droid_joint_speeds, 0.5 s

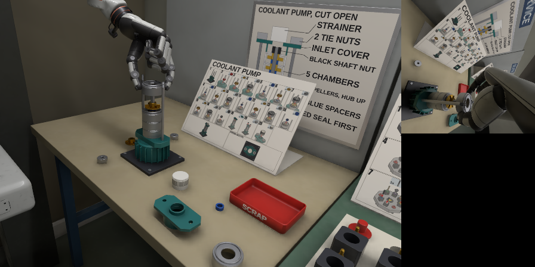R joints -14 5 112 -78 84 35, 534 -78 243, -34 -48 -81, 81 -58 0, 34, tips 23 28 177, 22 103 178, 9 64 89, -15 61 80, -31 59 72. Torso joints 437. Base. Camera 46 -711 457, 68 61 -41, 69 -72 7

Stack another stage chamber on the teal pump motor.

[0.00, 0.10, 0.10, -0.01, -0.14, 0.22, 0.86, 0.000, 0.000, 0.000, 0.000, 0.000, 0.000, 0.000, 0.000, 0.000, 0.000, 0.000, 0.000, 0.000, 0.000, 0.000, 0.000, 0.000, 0.000, 0.000]
